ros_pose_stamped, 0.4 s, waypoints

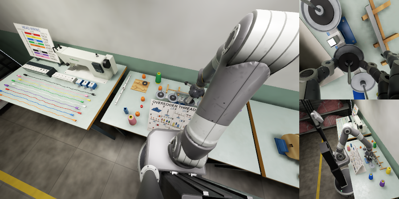R 454 -138 862, 1 -2 -100, 74 -68 2, 50, tips 0 -39 176, 30 95 176, 0 35 178, -30 95 176. Base. Camera 8 162 1568, 51 4 -86, 9 -100 0
pose: {position: {x: 0.4538, y: -0.1378, z: 0.8621}, orientation: {x: 0.916, y: 0.402, z: -0.001, w: 0.012}}
gripper: {position: 0.0504}
thumb: {thumb_x: 0.0000, thumb_y: -0.0386, thumb_z: 0.1760}
index: {index_x: 0.0303, index_y: 0.0950, index_z: 0.1760}
middle: {middle_x: 0.0000, middle_y: 0.0352, middle_z: 0.1779}
ring: {ring_x: -0.0303, ring_y: 0.0952, ring_z: 0.1758}
base: {forward: 0.0000, left: 0.0000, turn_left: 0.000}

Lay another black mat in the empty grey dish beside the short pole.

pose: {position: {x: 0.4534, y: -0.1380, z: 0.8504}, orientation: {x: 0.916, y: 0.401, z: 0.001, w: 0.014}}
gripper: {position: 0.0356}
thumb: {thumb_x: 0.0000, thumb_y: -0.0324, thumb_z: 0.1749}
index: {index_x: 0.0303, index_y: 0.0950, index_z: 0.1759}
middle: {middle_x: 0.0000, middle_y: 0.0261, middle_z: 0.1759}
ring: {ring_x: -0.0303, ring_y: 0.0960, ring_z: 0.1756}
base: {forward: 0.0001, left: 0.0000, turn_left: 0.000}
